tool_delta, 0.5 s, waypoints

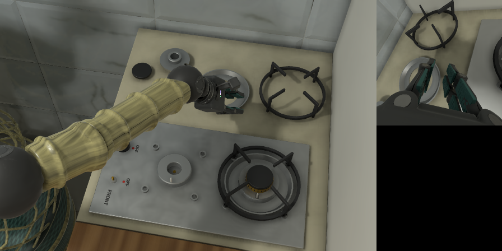R 113 1094 807, 53 77 34, -7 45 -89, 30. Camera 1156, 0 83 56, 100 0 0

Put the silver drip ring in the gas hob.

R480511518500500500482
